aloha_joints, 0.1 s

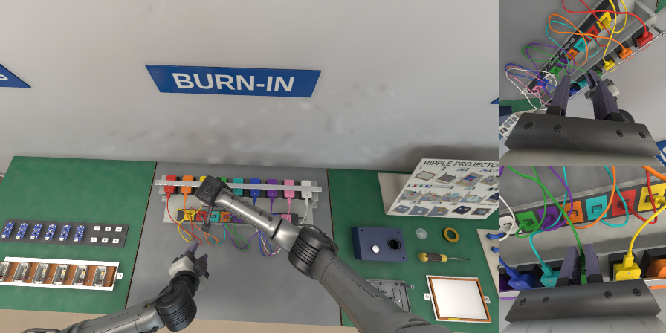R joints 25 -7 -62 71 19 -90 63, 382 114 142, 0 -2 -100, 5 100 -2, 11. L joints -12 44 -64 137 -29 -79 18, 205 161 235, 61 -3 -79, 67 56 49, 38. Torso joints 619. Base. Head 0 69. Camera 216 0 942, 36 0 -93, 0 -100 0
[-0.210, 0.768, -1.113, 2.393, -0.502, -1.383, 0.311, 0.40, 0.444, -0.124, -1.086, 1.231, 0.323, -1.565, 1.099, 0.12, 0.619, 0.000, 0.000, 0.000, -0.001, 1.199]

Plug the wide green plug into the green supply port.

[-0.210, 0.768, -1.113, 2.393, -0.502, -1.383, 0.311, 0.40, 0.454, -0.129, -1.080, 1.213, 0.328, -1.558, 1.089, 0.00, 0.619, 0.000, 0.000, 0.000, -0.002, 1.199]
